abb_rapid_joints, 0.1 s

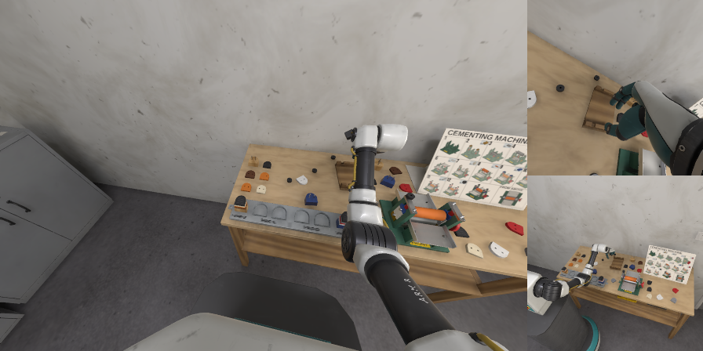R joints 45 2 71 -2 -79 7, 657 -264 186, 0 0 -100, 99 -14 0, 37, tips 14 21 124, 24 72 126, 6 72 125, -10 40 66, -22 39 60. Torso joints 396. Base. Camera 76 12 695, 64 13 -76, 19 -98 0
MoveAbsJ [45.2,2.4,71.4,-2.5,-79.1,6.6], vmax, fine, tool0;
g_MoveTo 36.7;
Set_thumb [14.3,20.8,124.5];
Set_index [24.0,72.5,125.5];
Set_middle [6.0,72.5,125.2];
Set_ring [-10.0,40.0,66.2];
Set_little [-21.5,38.9,59.7];
Set_torso [395.9];
Set_base [0.0,0.0,0.0];

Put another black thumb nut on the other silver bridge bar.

MoveAbsJ [45.4,2.5,72.6,-2.4,-79.8,6.6], vmax, fine, tool0;
g_MoveTo 36.6;
Set_thumb [14.2,20.2,124.3];
Set_index [23.9,73.1,125.2];
Set_middle [6.1,72.4,125.2];
Set_ring [-10.0,39.9,66.1];
Set_little [-21.3,38.8,59.8];
Set_torso [371.1];
Set_base [-0.1,-0.2,0.0];
